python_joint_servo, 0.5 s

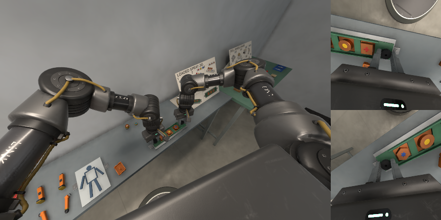R joints 88 40 -108 105 -72 -6 156, 482 -286 38, -1 0 -100, 2 100 0, 27. L joints 97 -17 -121 89 -57 7 -149, 421 -79 39, 0 0 -100, -25 97 0, 27. Torso joints 738. Base. Camera 124 -29 632, 62 -24 -74, -36 -93 0
right.servo_j([1.528, 0.695, -1.884, 1.838, -1.253, -0.109, 2.723])
right.gripper.move(0.027)
left.servo_j([1.686, -0.303, -2.119, 1.552, -0.992, 0.119, -2.595])
left.gripper.move(0.027)
torso.move(0.738)
base.move(0.000, 0.000, 0.000)

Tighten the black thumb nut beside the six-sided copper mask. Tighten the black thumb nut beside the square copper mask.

right.servo_j([1.541, 0.690, -1.909, 1.842, -1.235, -0.114, 2.269])
right.gripper.move(0.042)
left.servo_j([1.687, -0.302, -2.119, 1.555, -0.991, 0.120, -2.600])
left.gripper.move(0.017)
